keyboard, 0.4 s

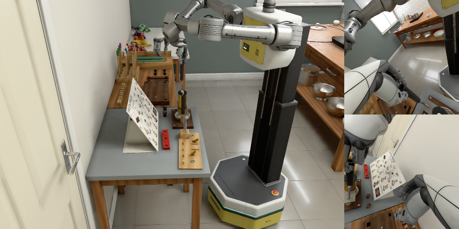R -67 634 1842, 0 100 0, -69 0 -73, 35, tips 14 25 134, 26 76 136, 7 76 136, -11 44 72. L 57 638 1699, 1 100 1, -47 1 -88, 13, tips 16 -36 134, 26 -65 136, 6 -65 135, -12 -47 60. Base. Camera 1007, 0 51 86, 100 0 0

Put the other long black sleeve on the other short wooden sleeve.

L> a2 f11 l1 x13
